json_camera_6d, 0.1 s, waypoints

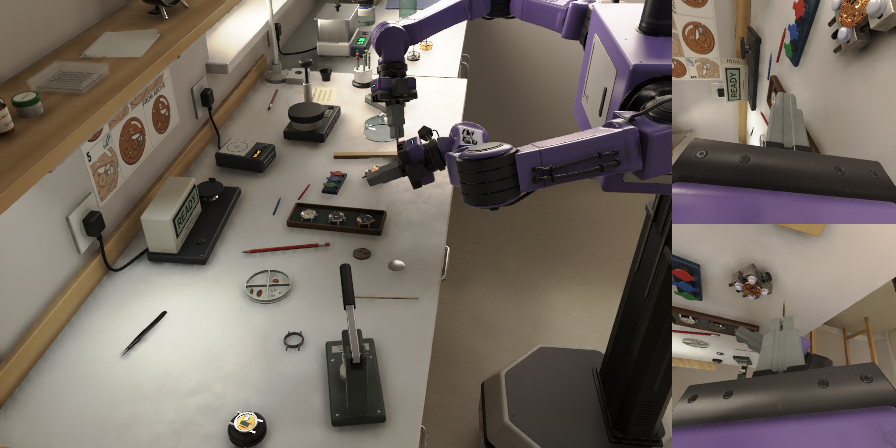R 139 -207 1441, 8 100 3, 94 -8 34, 2. L 80 -98 1364, -91 32 26, 41 77 48, 0. Base. Camera 1674, -4 -81 -58
{"right": {"position": [0.139, -0.207, 1.441], "rotation": [-0.336, 0.001, 0.942, 0.939, -0.082, 0.335], "gripper": 0.002}, "left": {"position": [0.080, -0.098, 1.364], "rotation": [0.048, -0.549, 0.834, 0.415, 0.771, 0.484], "gripper": 0.000}, "base": [0.000, 0.000, 0.000]}

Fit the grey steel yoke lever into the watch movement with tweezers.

{"right": {"position": [0.135, -0.207, 1.440], "rotation": [-0.193, -0.022, 0.981, 0.975, -0.118, 0.189], "gripper": 0.000}, "left": {"position": [0.081, -0.099, 1.364], "rotation": [0.037, -0.549, 0.835, 0.414, 0.769, 0.487], "gripper": 0.000}, "base": [0.000, 0.000, 0.000]}
